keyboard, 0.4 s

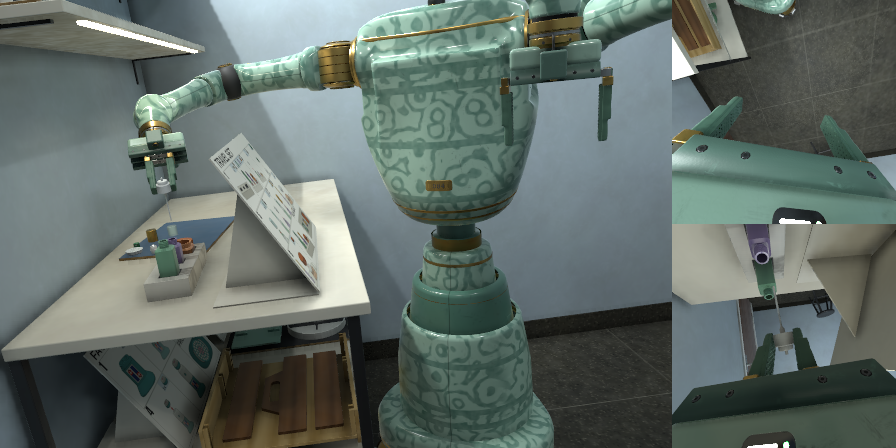R -363 167 991, 22 63 -74, 96 -1 28, 25. L 298 113 730, 0 100 0, 91 0 -40, 110. Base. Camera 369, -3 28 96, 99 11 0

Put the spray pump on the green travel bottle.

R> a2 f6 s44 k7 e8 l2 x25
